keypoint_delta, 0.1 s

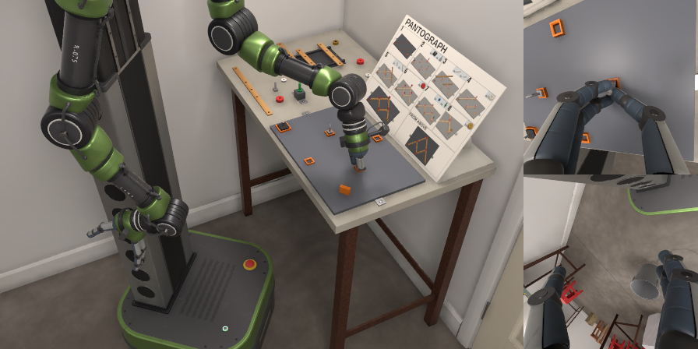R -436 1151 946, -53 85 4, 80 52 -30, 126, tips 0 -75 146, 12 74 147, -12 74 147. L 221 1022 1125, 15 94 32, 14 29 -94, 0, tips 0 7 146, 12 -8 147, -12 -2 146. Base. Camera 1869, -3 69 73, 100 4 0

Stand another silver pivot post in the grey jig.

R500500500 L501505500500499499500499499t500496498i500505497m500502499 B500500500
